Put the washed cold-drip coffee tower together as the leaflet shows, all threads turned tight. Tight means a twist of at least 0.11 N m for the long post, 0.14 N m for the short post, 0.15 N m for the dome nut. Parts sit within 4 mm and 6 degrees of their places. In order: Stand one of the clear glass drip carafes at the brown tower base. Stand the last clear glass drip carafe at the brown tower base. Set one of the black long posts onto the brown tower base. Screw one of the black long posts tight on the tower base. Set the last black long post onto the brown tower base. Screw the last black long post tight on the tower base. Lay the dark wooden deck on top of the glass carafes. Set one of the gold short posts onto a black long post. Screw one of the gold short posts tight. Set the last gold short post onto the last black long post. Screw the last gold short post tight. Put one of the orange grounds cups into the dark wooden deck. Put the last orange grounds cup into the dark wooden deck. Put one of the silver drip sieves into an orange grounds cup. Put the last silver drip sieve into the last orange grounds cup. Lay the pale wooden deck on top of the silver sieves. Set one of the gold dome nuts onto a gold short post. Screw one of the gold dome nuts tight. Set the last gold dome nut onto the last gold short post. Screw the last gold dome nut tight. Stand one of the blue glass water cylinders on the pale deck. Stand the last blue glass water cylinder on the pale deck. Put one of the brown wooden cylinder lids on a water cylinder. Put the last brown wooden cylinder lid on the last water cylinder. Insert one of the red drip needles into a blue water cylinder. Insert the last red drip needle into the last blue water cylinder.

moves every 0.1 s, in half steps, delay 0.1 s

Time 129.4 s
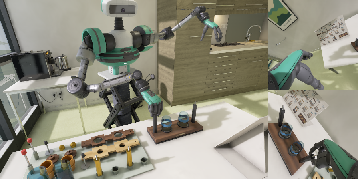C523 R521606419499600497569498428000t504536624i526557625m507545569r490542562l478541556e419572439 L629526526500600500438500578096t515512623i521394624m504394625r487393622l472396602e572516606

Rt515514494i494486493
Rt516516494
Ri496485494
Ri497485494
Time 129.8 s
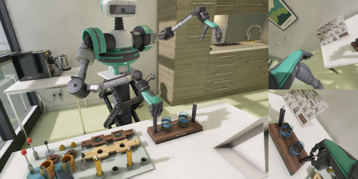C523 R521606419500600497569498428003t505534623i522559625m507545569r490542562l478541556e419572439 L629526526500600500438500578096t515512623i521394624m504394625r487393622l472396602e572516606

Rt516518494
Rt511512496i498489496
Rt511502499i497499499
Rt511494501i497507500
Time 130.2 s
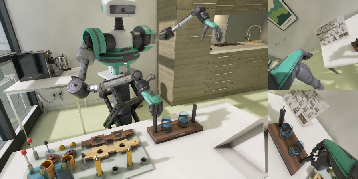C523 R522606419500600497569498428005t505533623i518561625m507545569r490542562l478541556e419572439 L629526526500600500438500578096t515512623i521394624m504394625r487393622l472396602e572516606

hold
hold
Rt500499500
Ri501500500
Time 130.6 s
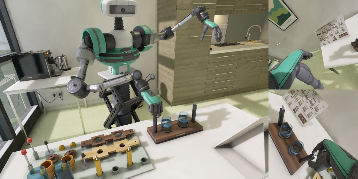C523 R521606419499600497569498428014t516527624i515567625m507545569r490542562l478541556e419572439 L629526525500600500438500578096t515512623i521394624m504394625r487393622l472396602e572516606

R500500500t500499500i500499500
Rt500499500m500500502r500499501l500500501
Rt499499501m499500502r499500502l500498503
R500500500
R500500500500498500500i500501500m500499504r500500502
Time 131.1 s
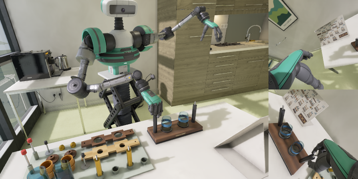C523 R521606419499600497569498428014t516526624i515567625m507545570r490541563l478540557e419572439 L629526526500600500438500578096t515512623i521394624m504394625r487393622l472396602e572516606

R500500500500492500500
R498500499503486499500r500499501
R499498497503480499500r500499501
R499498497503480499500
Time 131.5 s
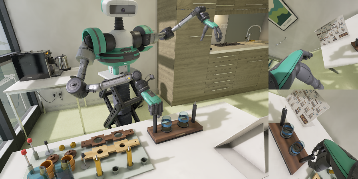C523 R521606419500600497573498432014t515526625i515568625m507543574r490541565l478539559e418571438 L629526526500600500438500578096t515512623i521394624m504394625r487393622l472396602e572516606

R501498498503480499500
R500500500503482499500
R498500499503488499500
R498500499502492501500
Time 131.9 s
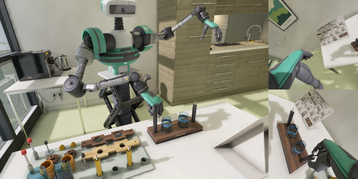C523 R521606419500600499582499443015t515526625i515568625m507544574r490540566l478539559e416569437 L629526526500600500438500578096t515512623i521394624m504394625r487393622l472396602e572516606

hold
hold
hold
R500500500500502500500t500507499i500497500
hold
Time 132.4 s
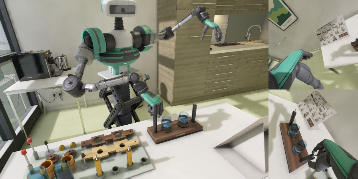C523 R521606419500600500584500446015t515526625i515568625m507544574r490540566l478539559e415569436 L629526526500600500438500578096t515512623i521394624m504394625r487393622l472396602e572516606

R500498500500504500500t500506500i499497501
R500498500t500499500i500497500
R500500500500504500500i500495500
R500500500500506500500t500502499i500497499
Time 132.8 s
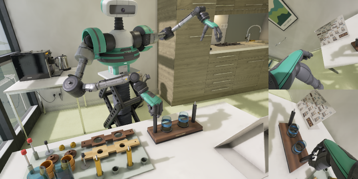C523 R521606419500600500583500444009t515530625i515565626m507544574r490540566l478539559e416569437 L629526526500600500438500578096t515512623i521394624m504394625r487393622l472396602e572516606

R500500500500508500500t502519494i503482494m500500498r500500499l501501499
R500500500500512500500t504535485i506468485m500500497r500500497l501501498
R500498500500514500500t506544477i509459476m500500497l501501497
R500498500500516500500m500500497r500500497
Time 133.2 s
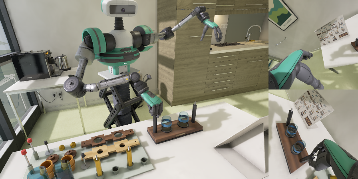C523 R521606419500600500579500439006t515532624i516563625m507544573r490540565l479539558e416570437 L629526526500600500438500578096t515512623i521394624m504394625r487393622l472396602e572516606

R500498500500516500500m500500497r500500497l500500498
R500498500498516499500t508542477m500500497r500500497l500500498
R500498500498516499500m500500497r500500497l500500498
R499498497500516500500
